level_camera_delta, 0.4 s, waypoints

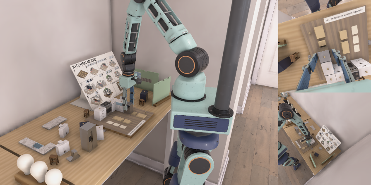R -54 594 1144, 0 100 0, -49 0 -87, 60. Base. Camera 662, 1 41 91, 100 -1 0

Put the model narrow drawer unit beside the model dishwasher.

R497438494500503500500 B500500500
